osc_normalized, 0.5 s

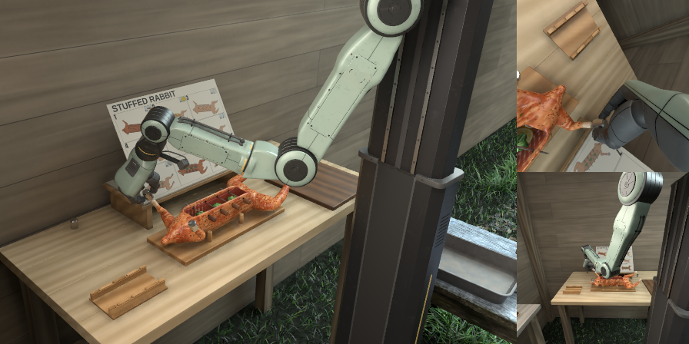R 399 -476 153, -52 -44 -73, 85 -16 -50, 9, tips 21 35 149, 21 74 150, 8 53 83, -14 50 73. Base. Camera 1033 629 839, -62 -65 -44, -74 67 4

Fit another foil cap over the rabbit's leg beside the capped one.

[-0.070, -0.001, -0.146, -0.012, -0.002, 0.012, 1.00, 0.000, 0.000, 0.000, 0.000, 0.000, 0.000, 0.000, 0.000, 0.000, 0.000, 0.000, 0.000, 0.000, 0.000, 0.000]
